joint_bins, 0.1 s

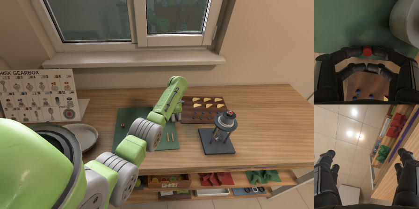R joints 30 0 95 22 108 161 28, 473 -426 185, 0 0 -100, 64 77 0, 126, tips 18 -74 147, 18 74 147, -18 74 147, -18 -74 147. L joints 2 31 35 30 40 -119 -103, 644 217 11, 0 0 -100, 78 62 0, 16, tips 19 17 130, 18 -15 130, -18 -9 131, -18 8 131. Torso joints 699. Base. Head 28 46. Camera 106 37 707, 61 33 -72, 47 -88 0

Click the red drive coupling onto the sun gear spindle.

128 128 128 128 128 128 128 255 128 128 128 128 128 128 128 128 128 128 128 128 128 128 128 128 128 128 128 23 128 125 127 128 132 126 128 131 126 128 125 126 128 128 128 128 128 128
